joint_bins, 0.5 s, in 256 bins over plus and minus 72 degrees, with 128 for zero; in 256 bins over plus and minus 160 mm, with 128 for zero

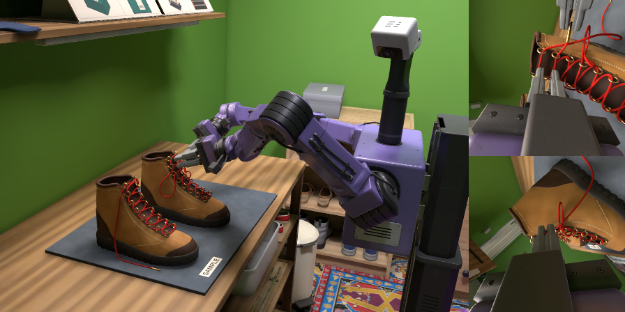R joints 88 35 102 88 -68 -48 113, 635 12 178, 42 76 -49, -57 -20 -79, 4. L joints 141 23 45 115 -114 -70 48, 615 102 192, 93 7 -35, -34 -10 -93, 12. Torso joints 602. Base. Camera 58 1267 671, 30 -89 -34, -94 -33 4

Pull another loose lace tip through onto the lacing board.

141 120 117 116 154 99 172 16 129 130 127 128 125 131 123 33 128 128 128 128
